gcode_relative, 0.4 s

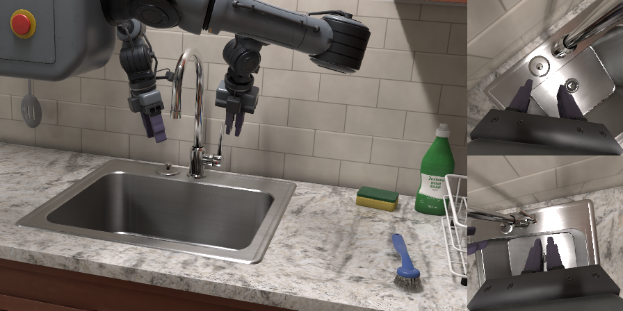R 439 -299 336, 37 13 -92, 5 -99 -12, 12. L 474 -82 286, 14 -22 -96, -74 -67 5, 50. Base. Camera -1044 -649 733, 93 22 -29, 24 -97 5

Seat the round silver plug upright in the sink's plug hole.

T1 G91 G1 X-16.6 Y-28.3 Z14.6 A0.2 B0.0 C0.4 S80.7
T2 G91 G1 X26.8 Y-13.4 Z-31.6 A-1.1 B-4.4 C-0.8 S50.2
